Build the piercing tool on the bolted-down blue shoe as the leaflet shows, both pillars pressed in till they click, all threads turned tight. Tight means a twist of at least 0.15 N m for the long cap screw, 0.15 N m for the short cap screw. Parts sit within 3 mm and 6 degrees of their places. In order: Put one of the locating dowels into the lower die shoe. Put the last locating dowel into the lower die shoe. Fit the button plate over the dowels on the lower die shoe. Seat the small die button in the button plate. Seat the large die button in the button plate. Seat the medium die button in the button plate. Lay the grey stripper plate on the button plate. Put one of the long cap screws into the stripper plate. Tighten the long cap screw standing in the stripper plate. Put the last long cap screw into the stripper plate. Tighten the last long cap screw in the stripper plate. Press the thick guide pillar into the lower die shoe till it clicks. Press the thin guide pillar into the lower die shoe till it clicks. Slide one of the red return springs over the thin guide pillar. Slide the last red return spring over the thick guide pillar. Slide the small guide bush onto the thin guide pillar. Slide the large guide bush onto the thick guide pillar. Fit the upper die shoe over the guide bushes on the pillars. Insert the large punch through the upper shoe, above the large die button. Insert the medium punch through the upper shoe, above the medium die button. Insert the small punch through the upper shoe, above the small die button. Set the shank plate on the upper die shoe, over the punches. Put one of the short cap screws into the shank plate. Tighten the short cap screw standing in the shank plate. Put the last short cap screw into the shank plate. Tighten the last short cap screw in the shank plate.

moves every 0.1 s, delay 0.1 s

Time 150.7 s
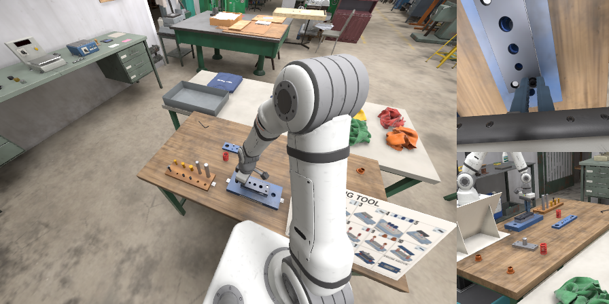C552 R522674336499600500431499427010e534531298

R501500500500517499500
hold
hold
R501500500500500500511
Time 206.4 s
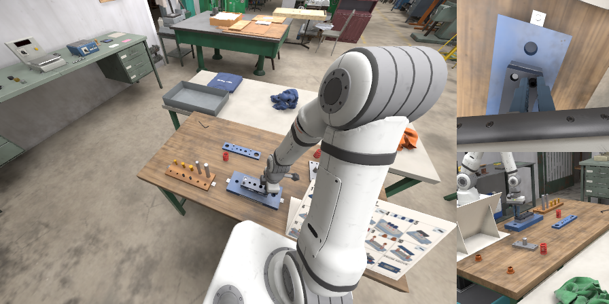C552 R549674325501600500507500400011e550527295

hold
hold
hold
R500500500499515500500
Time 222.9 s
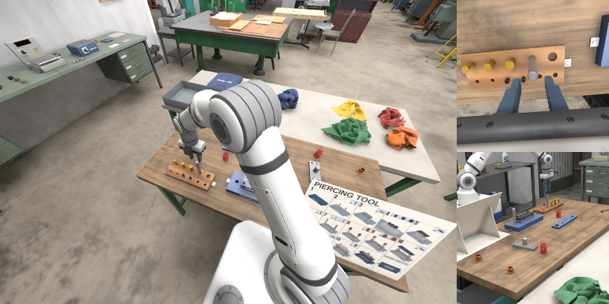C552 R463653358500600500592500462034e509541298

hold
hold
R501510499
R501522499
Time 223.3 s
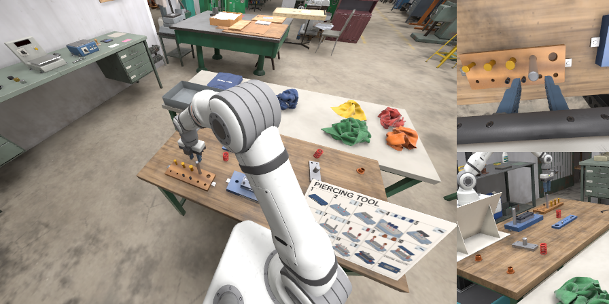C552 R463654358500600500592500462034e509541298

R500537500
R500545500
R500541500
R500531500
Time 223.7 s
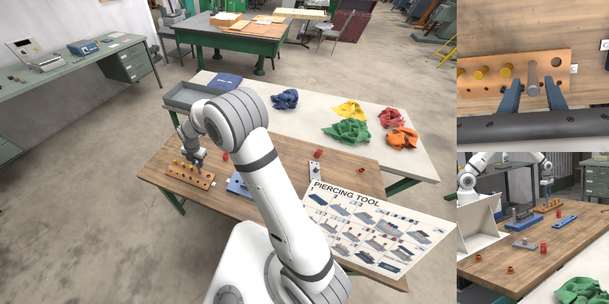C552 R463670357500600500592500462034e504549304

R500522500
R500516500
R500508500
hold
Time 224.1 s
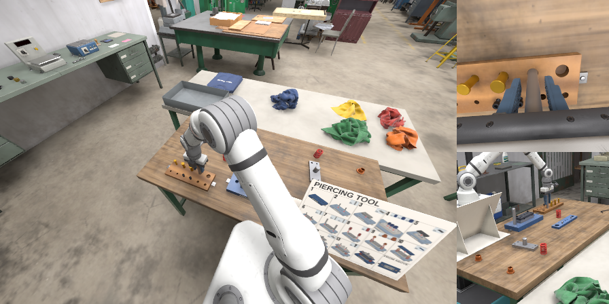C552 R463679357500600500592500462034e502553307

hold
R500500500500500500466
hold
hold
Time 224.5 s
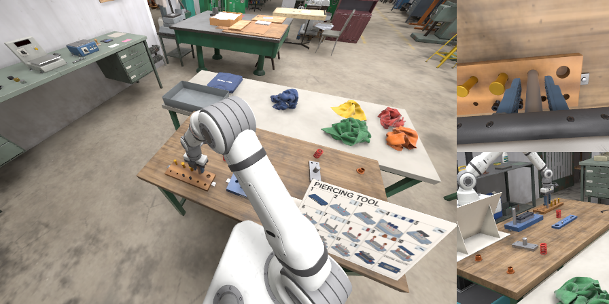C552 R463679358500600500592500462028e502553307

hold
hold
hold
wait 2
R500490500
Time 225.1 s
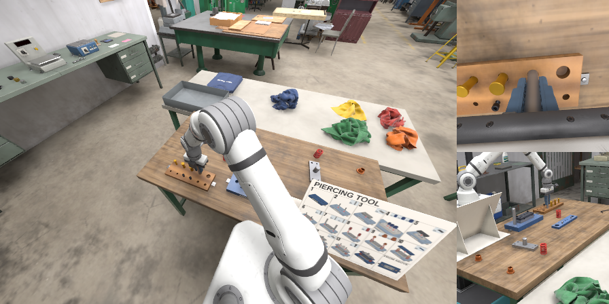C552 R463679358500600500592500462017e502553307

R501480499
R508472498500503500500
R516470495500507500500
R528476492500512500500
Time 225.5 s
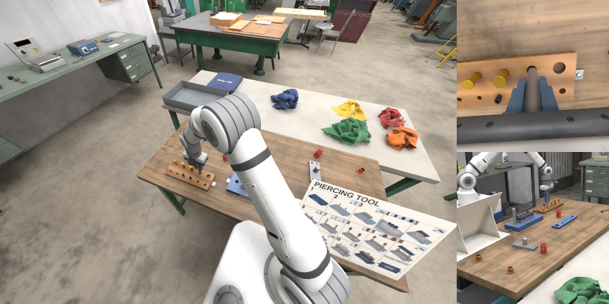C552 R465671357500600500591500459017e507546303

R538485489500517500500
R544492488500519500500
R545496488500519500500
R544498488500518499500
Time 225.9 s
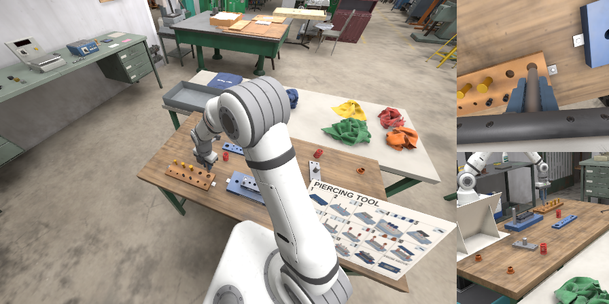C552 R481665352499600500578501438017e517537299

R544499488500518499500
R544500488500519499500
R544501487500519500500
R542504488500518500500
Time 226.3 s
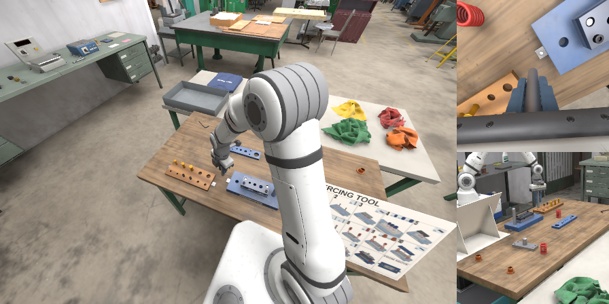C552 R500665347500600500558500419017e526532296

R537507489500516500500
R525510493500512499500
R513509496500507499500
R505505498
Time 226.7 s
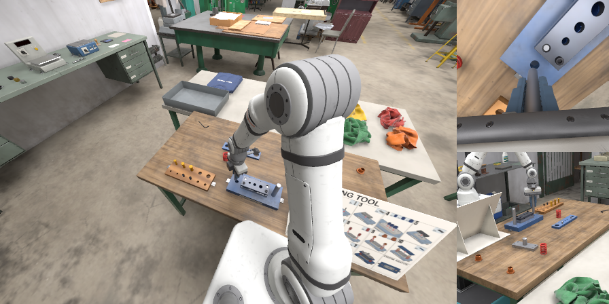C552 R514669343500600500540500408017e531532298

R501501500500501500500
hold
hold
hold
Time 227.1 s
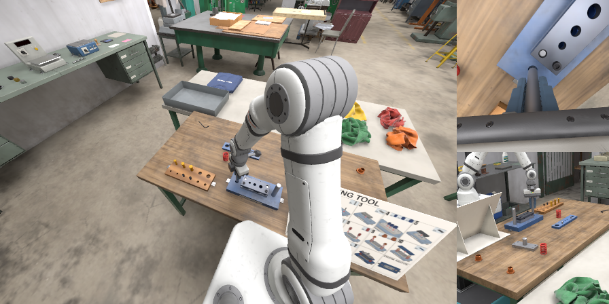C552 R515670343500600500538500408017e531532298

hold
R500501499
R500503500
R499504500
R499504500
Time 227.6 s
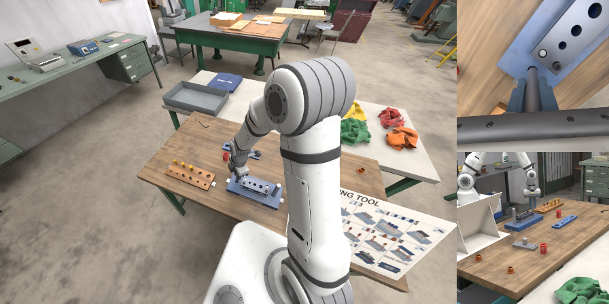C552 R514671343500600500539500408017e531533299

R499505500
R500505500
R500505500
R500505499
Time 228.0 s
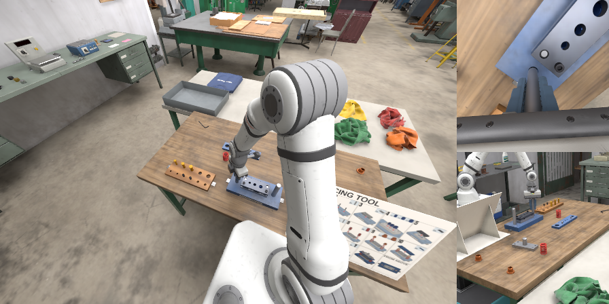C552 R514673343500600500539500408017e530534301

R500505500
R500505500
R500505500
R500505500
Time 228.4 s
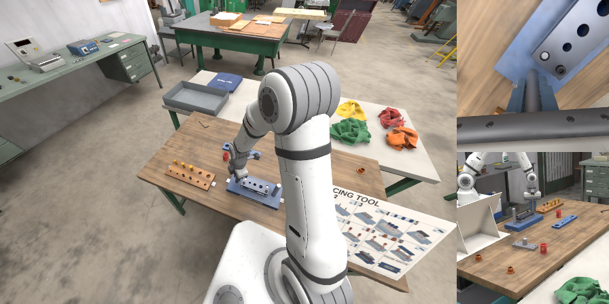C552 R514676343500600500539500408017e529536303

R500505500
R500504500
R500504500
R500505500
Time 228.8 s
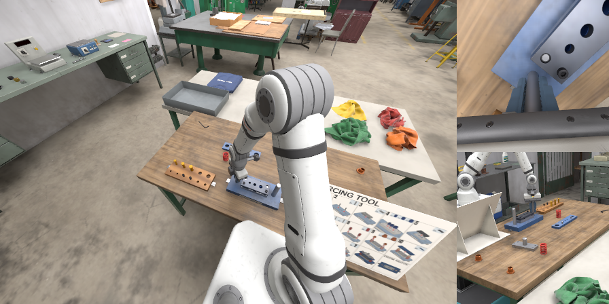C552 R514678343500600500539500408017e529537304

R500506500
R500509500
R500511500
R499513500
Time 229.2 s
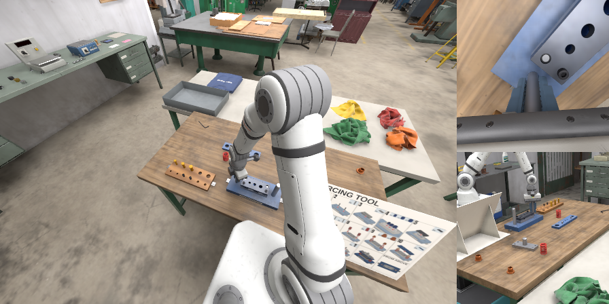C552 R514679344499600501539501408018e528537305

R499500501
hold
hold
hold
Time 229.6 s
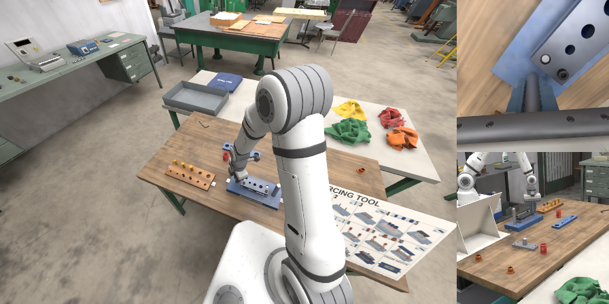C552 R514679343500600501539501408018e529537304

hold
hold
R499499500
R499498500
hold
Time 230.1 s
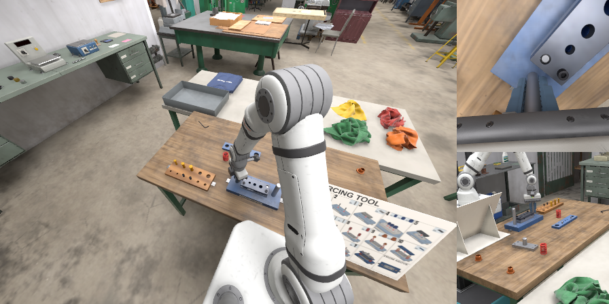C552 R514679343500600501539501408017e529537304

hold
R499499500499500500510
R499500500
hold
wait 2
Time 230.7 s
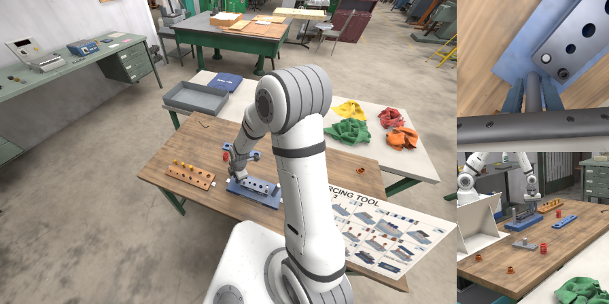C552 R514679343500600500539500408027e529537304

hold
hold
R501490500
R501478500
R500464500
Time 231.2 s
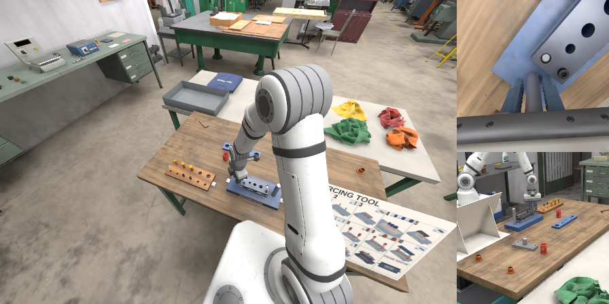C552 R514676343500600500539500408027e530534301

R499454500
R497451506
R495456515
R489476531
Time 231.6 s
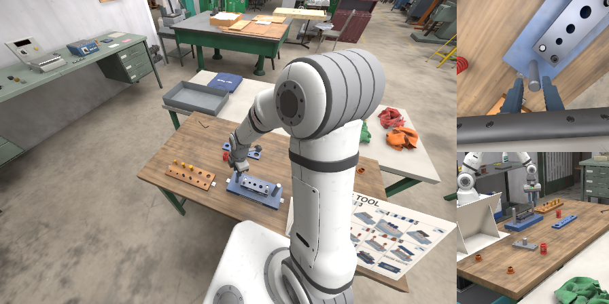C552 R513657345499600500539500408027e534526290

R484496544500500499534
R482510550
R481516550500500500500
R482520548
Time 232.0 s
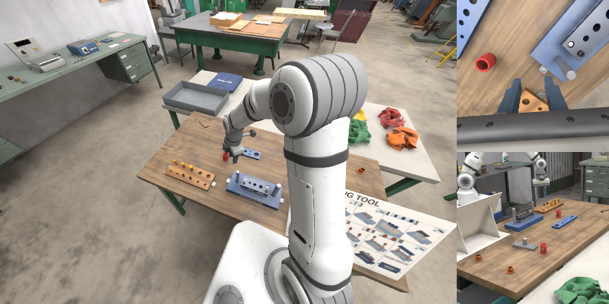C552 R507655363500600500539500408043e530535302

R483524546
R486530539
R489533531
R494529518
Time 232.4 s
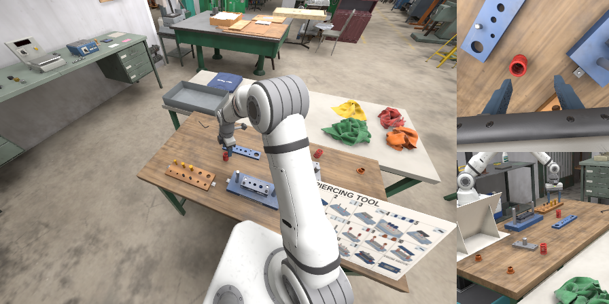C552 R500666381500600499539499408061e524550316

R497520508
R499509502
R500503500
hold
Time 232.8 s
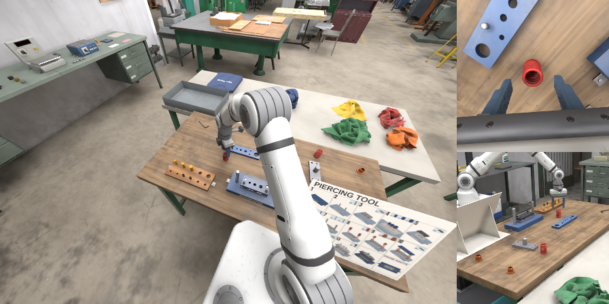C552 R499674385500600500539500408061e523554319

hold
R500505499
R499511499
R499514500
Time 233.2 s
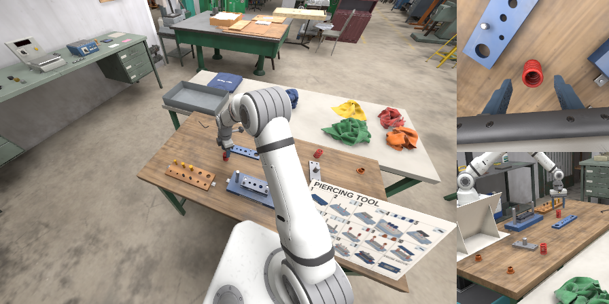C552 R499675385500600500539500408061e523555320

R500514501
R500512500
R500509500
R500505499
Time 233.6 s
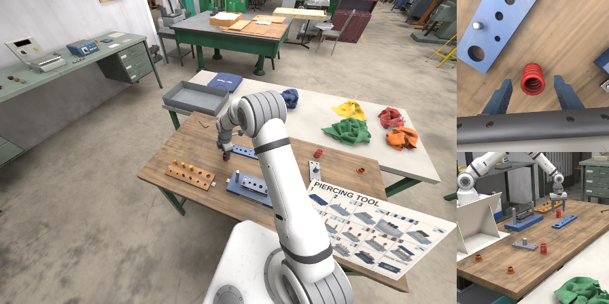C552 R499681385500600500539500408061e522558322

hold
hold
R500499500500500500460
R500500500500500500460
R500500500500500500460
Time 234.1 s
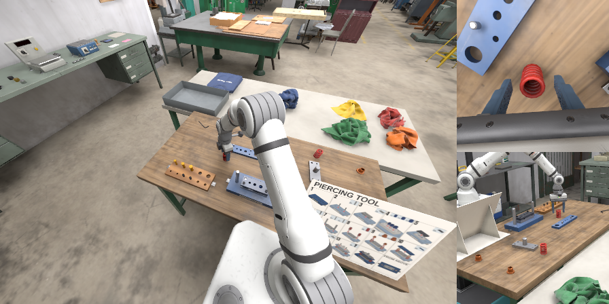C552 R499682385500600500539500408060e522559322

R500500500500500500460
R500499500500500500460
R500500500500500500460
R500500500500500500490
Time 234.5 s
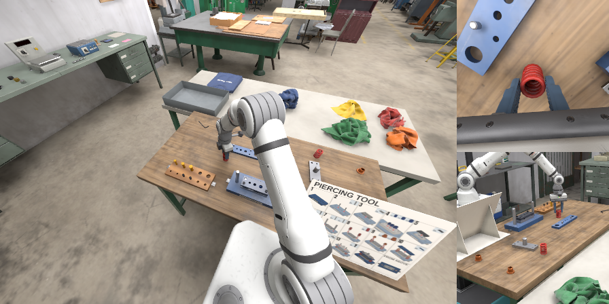C552 R499682385500600500539500408035e522559322

R500500500500500500490
R500500500500500500490
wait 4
R500490500
R500479499500499500500
R502467494500492500500
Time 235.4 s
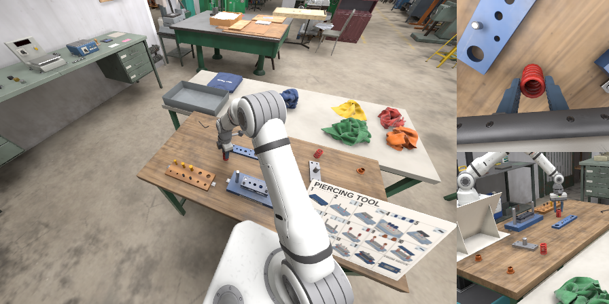C552 R499678385500600500539500408035e523556320

R505459487500484500500
R509457476500477500500
R512460467500473500500
R514465461499472500500
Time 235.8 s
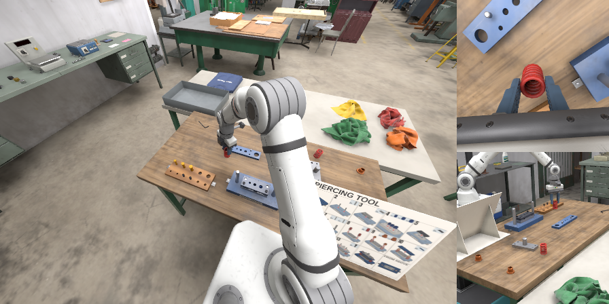C552 R502661375500600501566501424035e527542309

R516470458499471500500
R517473456499471500500
R517474454499471500500
R516478455499473500500
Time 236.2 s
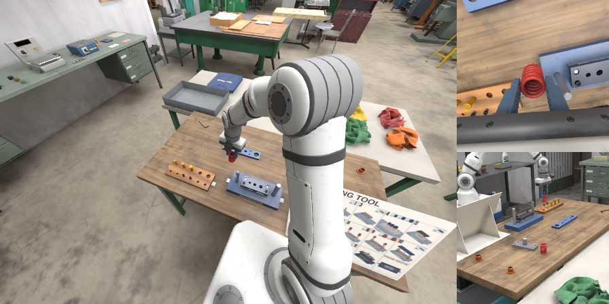C552 R509649357500600500591500459035e533528292

R515484459500475500500
R511494470500481500500
R506502482499488500500
R502504493
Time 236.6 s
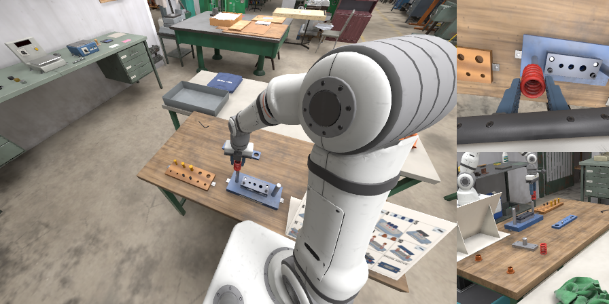C552 R514645344500600500599500486035e537522282

hold
R501499500500500500500
hold
R500500500
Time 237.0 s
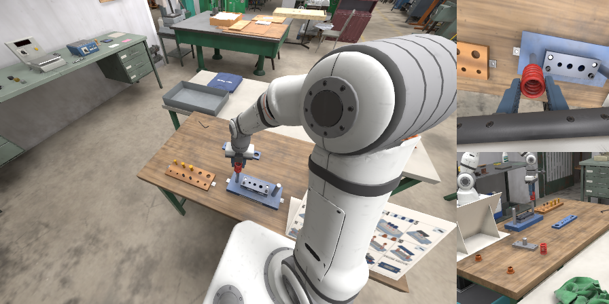C552 R514646343500600500599500487035e537522282

R500503499
R501506498
R501508499
R501508500499500500500
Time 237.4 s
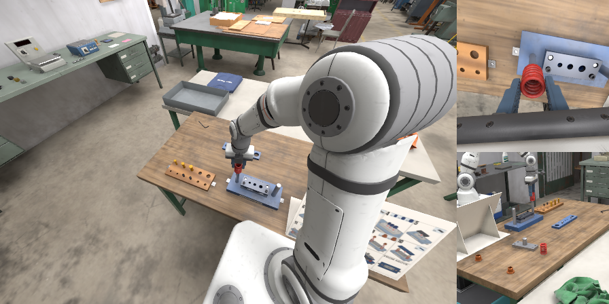C552 R514648343500600500599500487035e537522283

R500508500
R500509500
R500515499
R500521499
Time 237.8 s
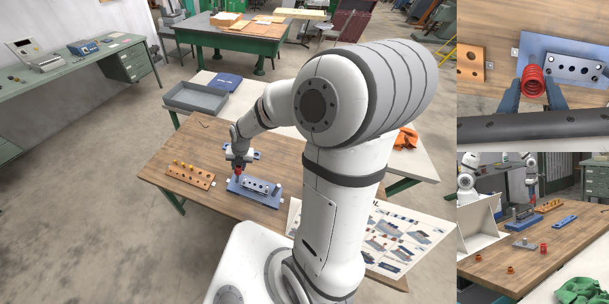C552 R515653343500600499599500487035e535524287

R500525500
R500528500
R500529500
R500528500
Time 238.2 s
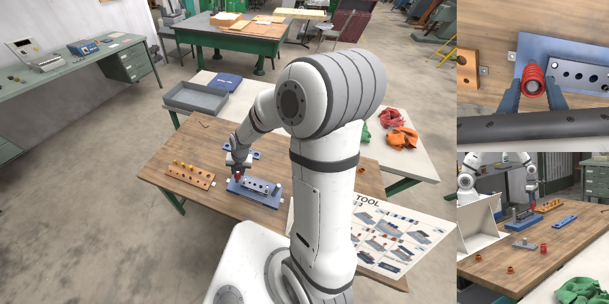C552 R514665343500600499599500487035e532529295

R500523500
R500517500
R500512499
R500508499
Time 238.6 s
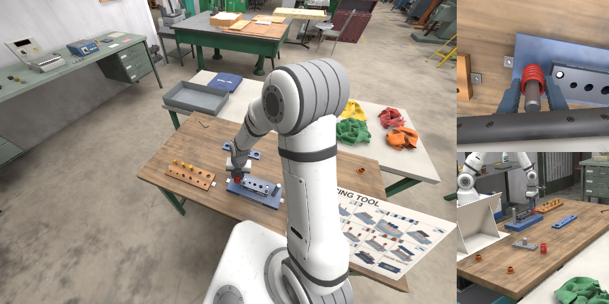C552 R514673343500600499599500487035e530534301

hold
hold
R500500500499500500510
hold
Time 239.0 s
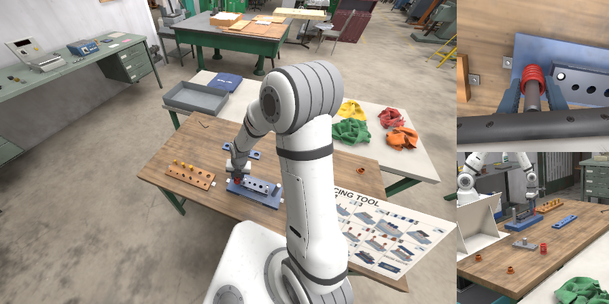C552 R514674343500600499599500487035e530534302

hold
R500499500
hold
hold
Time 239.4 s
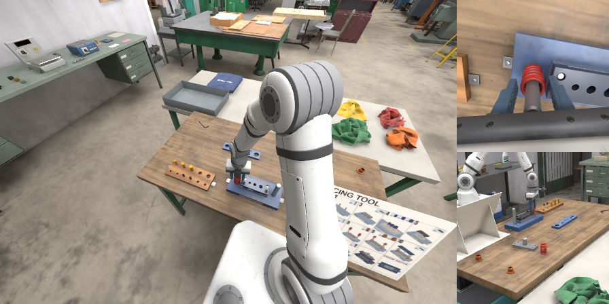C552 R514674343500600498599500487045e530534301

R500500500
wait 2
R500490500
R500478500
R500464500
R502456501
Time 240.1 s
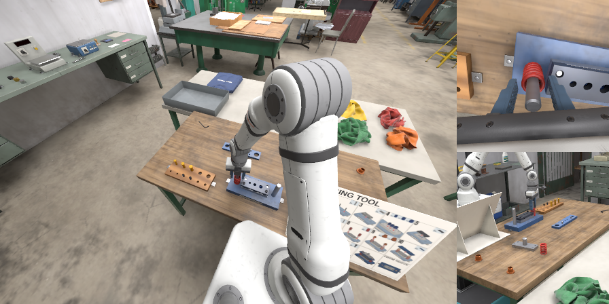C552 R514668343500600498599500487045e532530295

R513457505
R526466510
R538483515500500500500
R546497518500500500517
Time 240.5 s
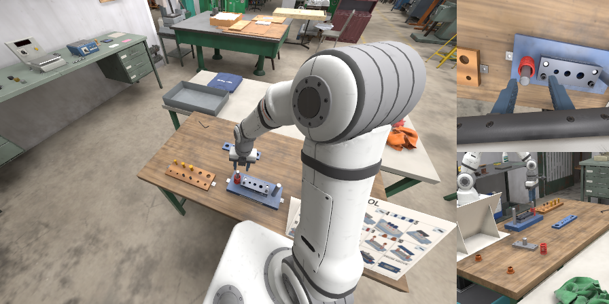C552 R522652346500600499599500487045e540524288

R550506519
R550509519
R549510519
R549510519
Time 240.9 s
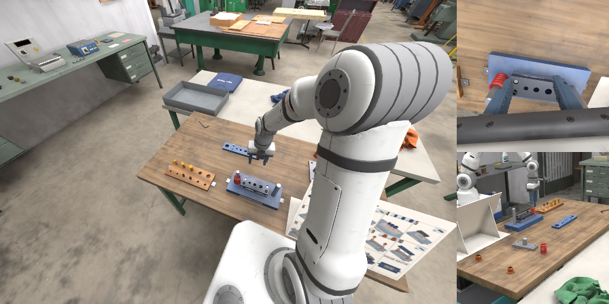C552 R543654354499600498599500487062e549527294

R550510519501500500500
R550510519
R550510519
R549510519
